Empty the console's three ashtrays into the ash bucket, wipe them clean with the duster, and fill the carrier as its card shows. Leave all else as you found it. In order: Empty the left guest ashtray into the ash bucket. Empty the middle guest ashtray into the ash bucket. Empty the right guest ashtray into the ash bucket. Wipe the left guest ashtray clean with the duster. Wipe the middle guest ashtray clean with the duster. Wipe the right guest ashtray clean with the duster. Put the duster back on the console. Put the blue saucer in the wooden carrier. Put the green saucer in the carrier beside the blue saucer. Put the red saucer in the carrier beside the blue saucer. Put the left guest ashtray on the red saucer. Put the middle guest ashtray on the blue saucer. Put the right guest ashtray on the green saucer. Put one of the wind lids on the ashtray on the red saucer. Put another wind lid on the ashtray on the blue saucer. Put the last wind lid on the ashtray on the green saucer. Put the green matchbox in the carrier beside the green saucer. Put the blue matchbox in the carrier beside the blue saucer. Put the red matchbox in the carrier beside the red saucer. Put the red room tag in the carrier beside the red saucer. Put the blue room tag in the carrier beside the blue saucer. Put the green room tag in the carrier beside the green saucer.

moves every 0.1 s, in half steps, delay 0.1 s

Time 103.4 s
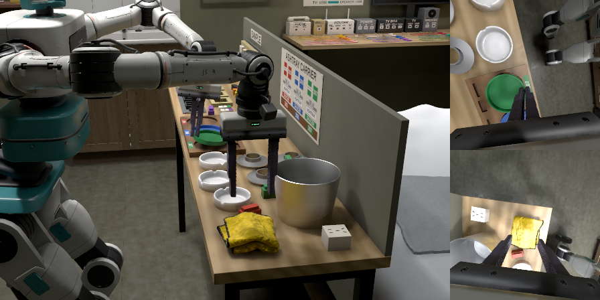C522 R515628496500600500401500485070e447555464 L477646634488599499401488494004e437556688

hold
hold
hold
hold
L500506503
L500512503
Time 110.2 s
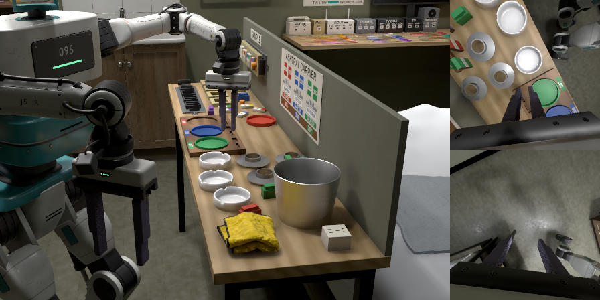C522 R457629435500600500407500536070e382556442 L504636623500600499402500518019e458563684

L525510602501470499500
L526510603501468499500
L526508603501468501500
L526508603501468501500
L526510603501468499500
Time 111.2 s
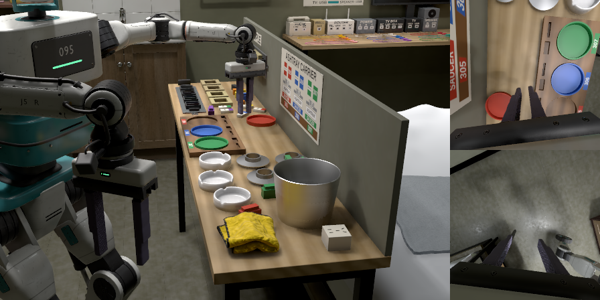C522 R457628435500600500407500536070e382556442 L518641681500600499409499458019e444571693

L519530572503482500500
L512530543501490499500
L506526522501496499500
L504514507
hold
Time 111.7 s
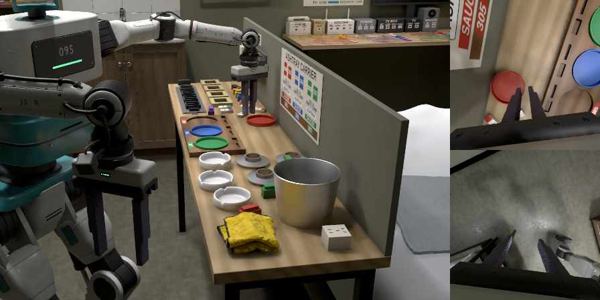C522 R457629435500600500407500536070e382556442 L522648697499600500416499445019e448569691

hold
hold
hold
L502508496
L503514492
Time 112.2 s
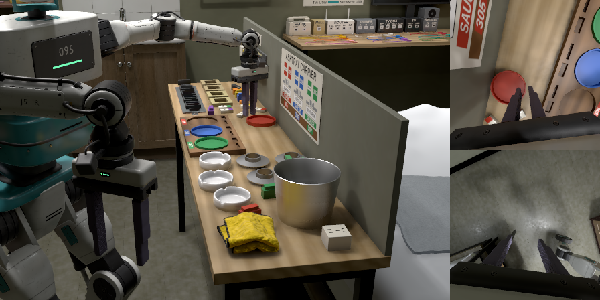C522 R457629435500600500407500536070e382556442 L522648697500600500416500445019e448569690

L503524492
L503530494
L502526496
L500518500
L500510500
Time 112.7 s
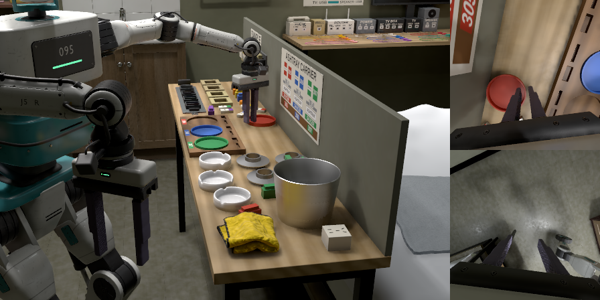C522 R457629435500600500407500536070e382556442 L523655695500600500416500445019e450569689

hold
hold
L500498500500500500481
hold
L500500500
hold
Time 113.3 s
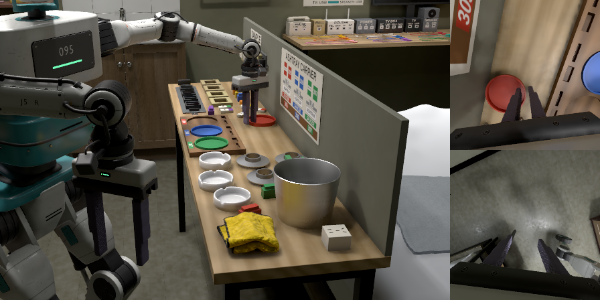C522 R457629435500600500407500536070e382556442 L523656696500600500416500445019e451569689

hold
hold
hold
hold
L500486500
L496472498500498500500
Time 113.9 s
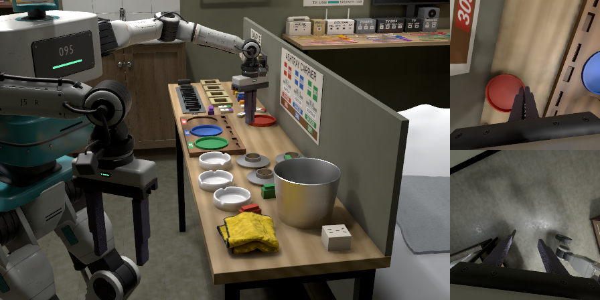C522 R457629435500600500407500536070e382556442 L523656696500600500416500445003e451569689

L472460490499492501500
L446456482497484503500
L421466475496476504500
L402482470494470505500
L396490465493468507500
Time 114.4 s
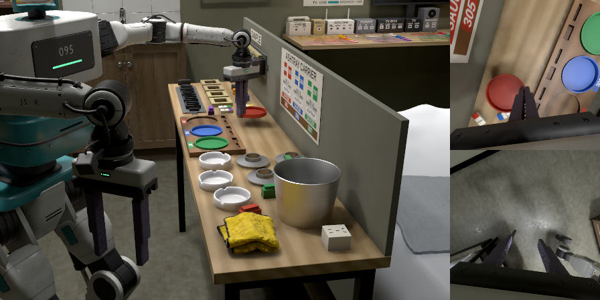C522 R457629435500600500407500536070e382556442 L512646692499600498423498436003e438573695

L394492463491466508500
L394492463493466507500
L398494465493468507500
L412496471493474507500
L433500477495480507500
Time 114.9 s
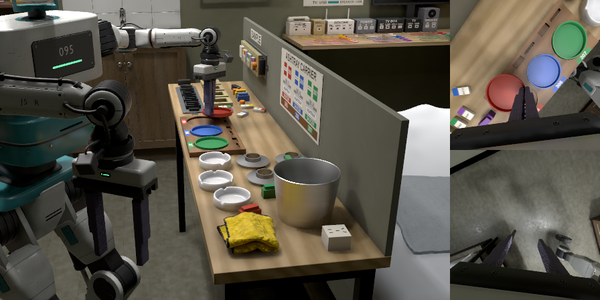C522 R457629435500600500407500536070e383556442 L484644683497600492447491416003e412581699

L463508485497490506500
L486514494
L496516498
L499516501e499508499
hold
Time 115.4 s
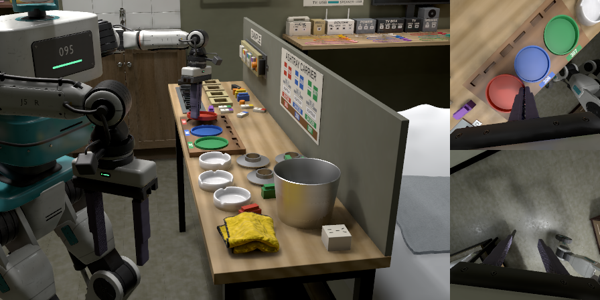C522 R457629435500600500407500536070e382556442 L474646679494599489455488411003e404582699

L501502499
hold
hold
hold
L500500508
L498500515
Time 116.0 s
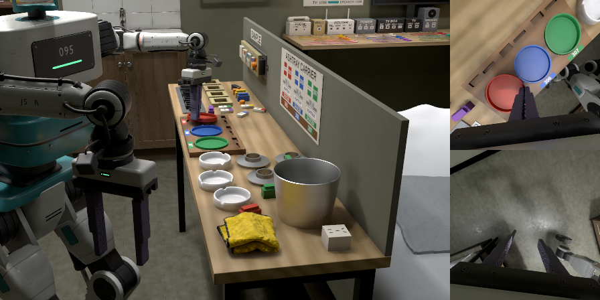C522 R457628435500600500407500536070e382556442 L474647679494599489455488411003e404583698

hold
hold
L500504500
L500510500
L501512501
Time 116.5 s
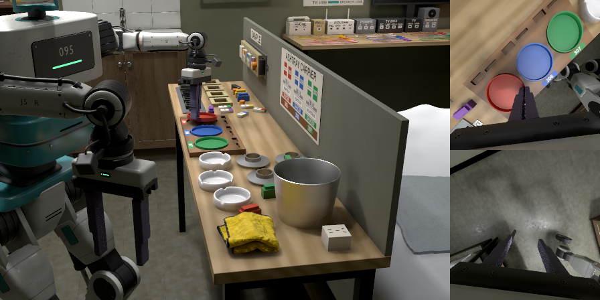C522 R457629435500600500407500536070e382556442 L474647681494599489455488411003e403582698

L501510501
L501506501
L500504503501500499500
L500506503507500496500
L500512500512500495500
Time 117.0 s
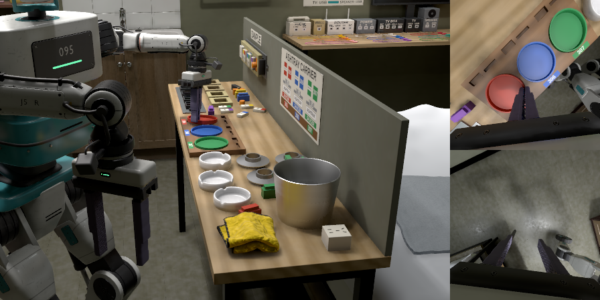C522 R457629435500600500407500536070e382556442 L474650682495599489455488411003e403582698

L499514499513500494500
L499514499512500492500e489506497
L499508499507500496500
hold
hold
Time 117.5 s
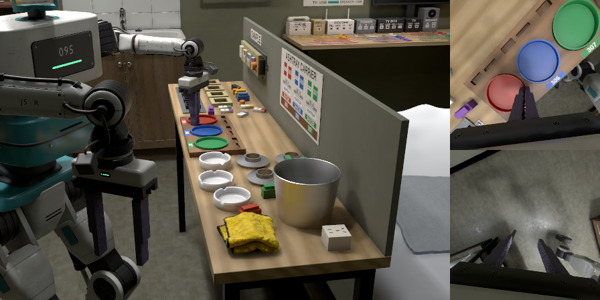C522 R457628435500600500407500536070e382556442 L474652682500600500455500411003e401583698

L501504499500500500510
hold
hold
hold
hold
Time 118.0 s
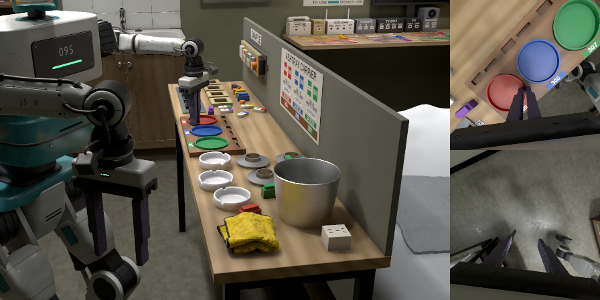C522 R457629435500600500407500536070e382556442 L474652682500600501455501411013e401583698

hold
L499502496
L499492496
L500480494499500501540
L505462482500502500540
L509454462500504500540
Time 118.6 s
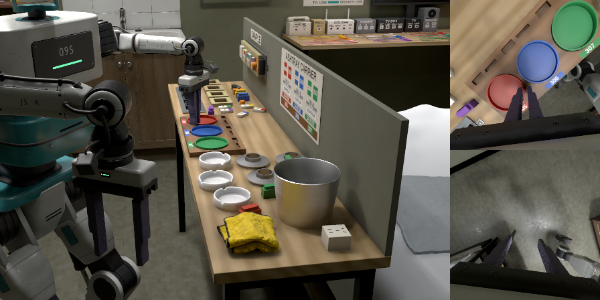C522 R457629435500600500407500536070e382556442 L474650681500600500455500411013e401582698

L516470434500506500540e538500503
L523490415500508500540
L525498405500508500540
L525500402499508501524
L523500403497510500500
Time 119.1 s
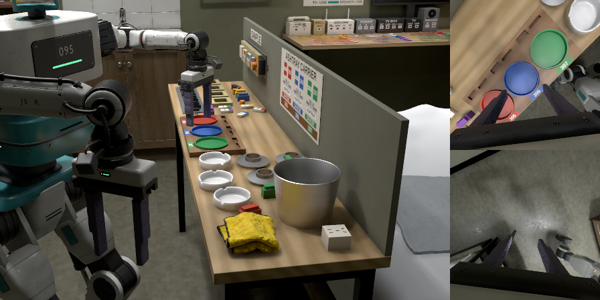C522 R457628435500600500407500536070e382556442 L479644663500600501450501414105e414580699

L523500403499510499500e587484486
L523500403500510500500
L526500404497510500500
L523500403497508500500
L523500403500508500500
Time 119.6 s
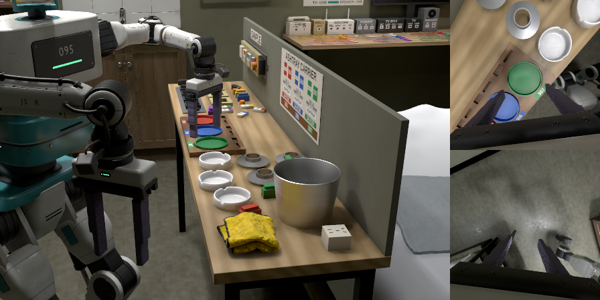C522 R457629435500600500407500536070e382556442 L486644636500600500442500419110e440572694

L525500402500510500500
L525500405497510500500
L521498413497508500500
L519500426499506499500
L514506450499504499500
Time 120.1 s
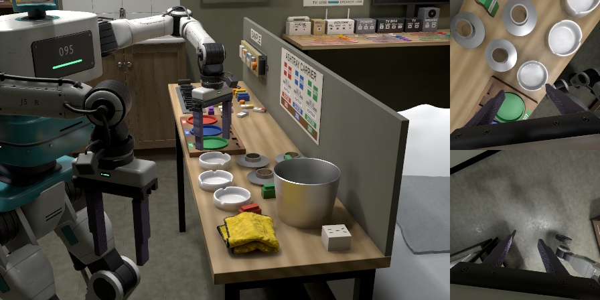C522 R457628435500600500407500536070e382556442 L492644610500600501435500424110e465563678

L508510474e518490478
L503506489497502500500
hold
L500500500
hold
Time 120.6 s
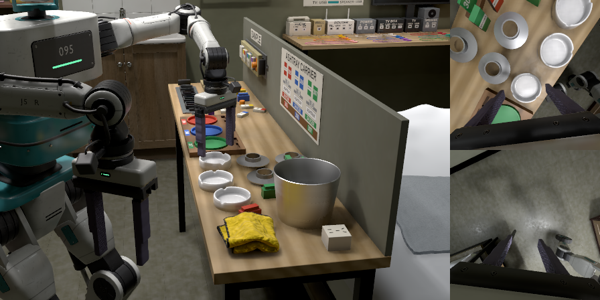C522 R457628435500600500407500536070e382556442 L494645602500600500434500425110e471561671

hold
L497508500
L496518498
L496530498
L496536498
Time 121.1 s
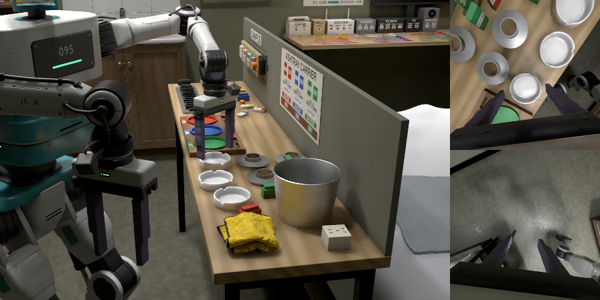C522 R457629435500600500407500536070e382556442 L494648602500600500433500425110e471561671

L499532499
L500522500
L500510500
hold
L500500500
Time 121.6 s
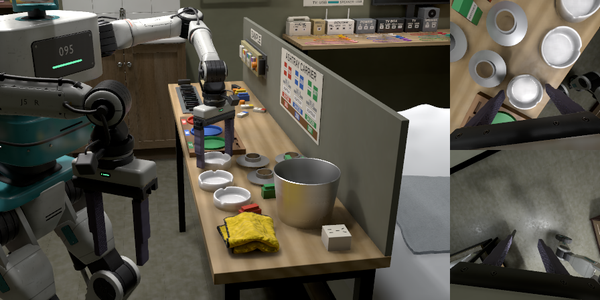C522 R457629435500600500407500536070e382556442 L493654602500600500434500425110e472563670

L500500500500500500460
L500500500500500500460
L500500500500500500460
hold
L500500500500500500460
L500500500500500500490
L500500500500500500490
L500500500500500500490
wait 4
L500488500
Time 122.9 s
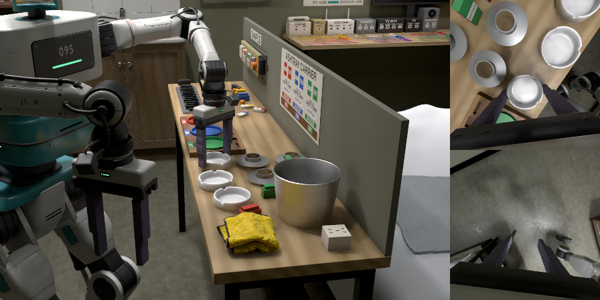C522 R457629435500600500407500536070e382556442 L493654602500600500434500425095e472563670

L500474506
L496458525499498499500
L492452551499494499500
L489466577497492497500
L488482594499492496500
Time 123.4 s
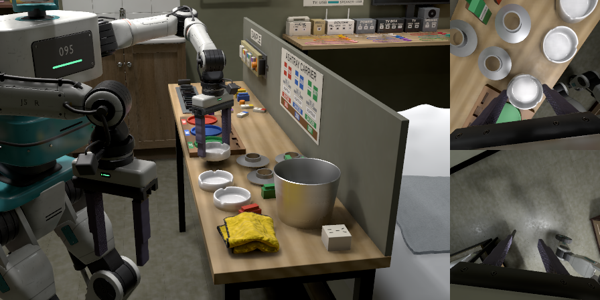C522 R457629435500600500407500536070e382556442 L492646607501600499435500424095e466563677

L485488603499492496500
L485490603499492496500
L485490603497492497500e390542548
L485490603499492496500e389546535
L485490603499490496500e394544523
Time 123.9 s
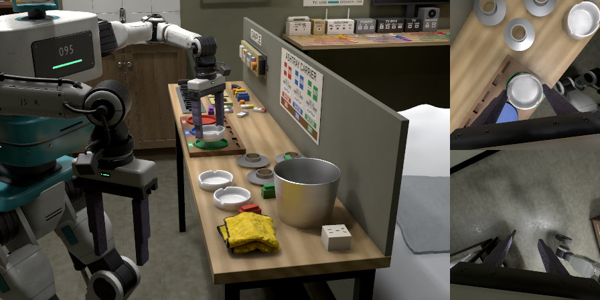C522 R457629435500600500407500536070e382556442 L488643635505600496441500419095e437573696

L485492603500490497500e404534514
L486492604500492497500e413530506
L486490604499492496500e421524499
L486488604499490496500e427520496
L485490603497490497500e441514494
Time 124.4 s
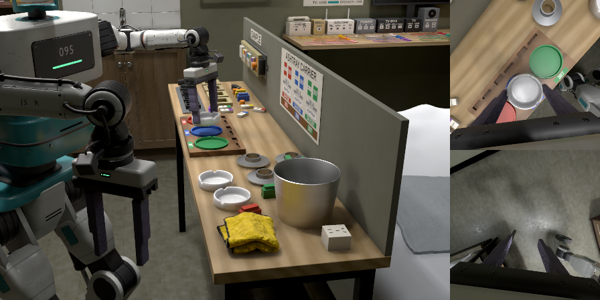C522 R457629435500600500407500536070e382556442 L484640664510599494448500415095e410583699

L486490601497492497500e451510493
L488492597499492496500e461510492
L489510574500494497500
L492526548501496499500
L497528524
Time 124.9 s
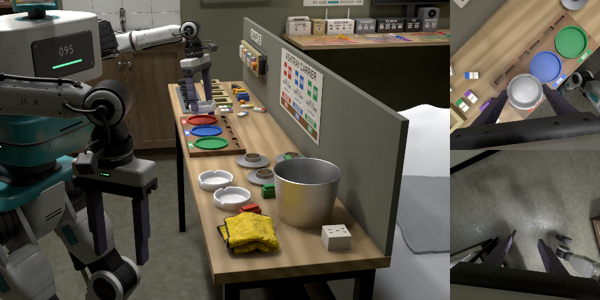C522 R457628435500600500407500536070e382556442 L480639690514599492455499411095e397586697

L500520508
L501514501
L500512500
hold
hold
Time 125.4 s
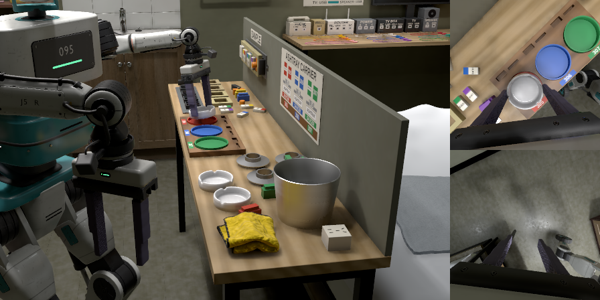C522 R457629435500600500407500536070e382556442 L480645693514599493455500411095e396586696

hold
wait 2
L500506500
L500510500
L500512500
L500510500
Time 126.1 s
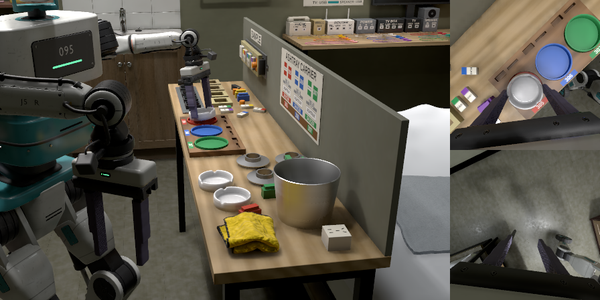C522 R457629435500600500407500536070e382556442 L480646693514599493455500411095e396586696

L497508500
L496504501
L497504503504500507500e514498504
L499506501508500515500e536494508
L503508497509500519500
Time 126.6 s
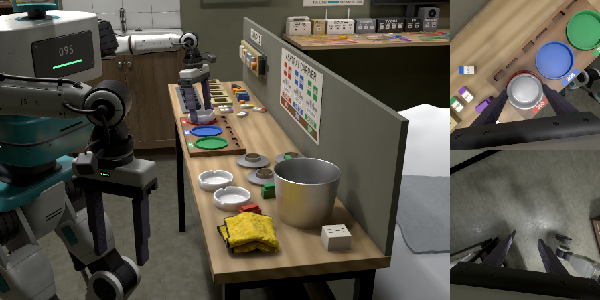C522 R457629435500600500407500536070e382556442 L479649693512599494455500410095e396586697

L503508497508500517500
L503504500505500509500
hold
L499500501500500500500
hold
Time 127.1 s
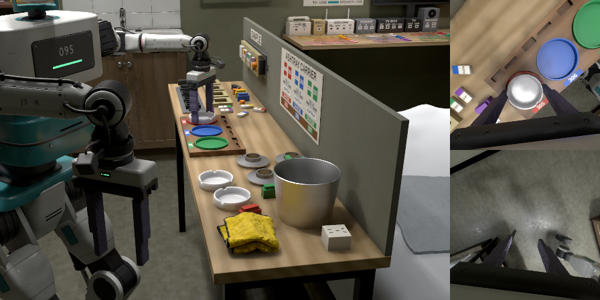C522 R457629435500600500407500536070e382556442 L480650693500600500455500410095e405583698

L500500500500500500510
hold
hold
hold
hold
hold
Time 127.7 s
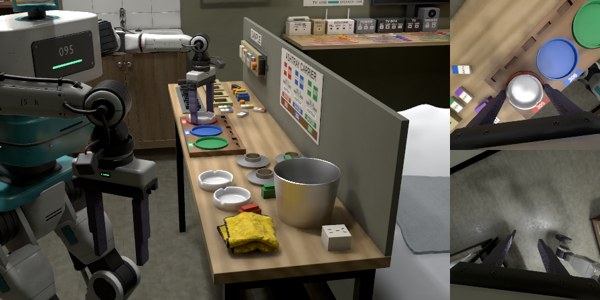C522 R457629435500600500407500536070e382556442 L480650693500600500455500411105e405583698

L500498500
L500488500
L499478496500502500505
L502468479500506500500
L505464458500512500500
L509476430501522501500e524496503
